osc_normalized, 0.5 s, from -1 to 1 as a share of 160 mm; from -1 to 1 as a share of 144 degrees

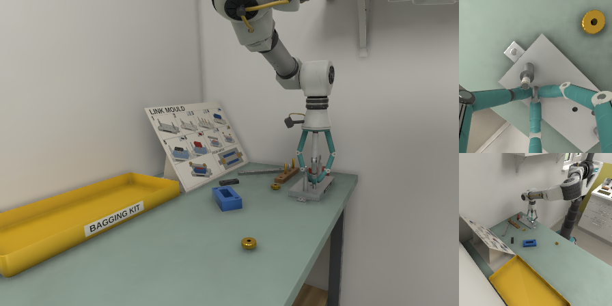R -61 -561 49, 0 0 -100, -88 -48 0, 9, tips 0 -11 199, 9 6 199, -10 6 199. Base. Camera 626 -147 309, -64 -73 -22, -75 66 -4

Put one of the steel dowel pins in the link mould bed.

[0.005, 0.004, 0.135, 0.000, 0.000, 0.000, 0.82, 0.000, -0.015, 0.001, 0.014, 0.008, 0.001, -0.014, 0.004, 0.001, 0.000, 0.000, 0.000]
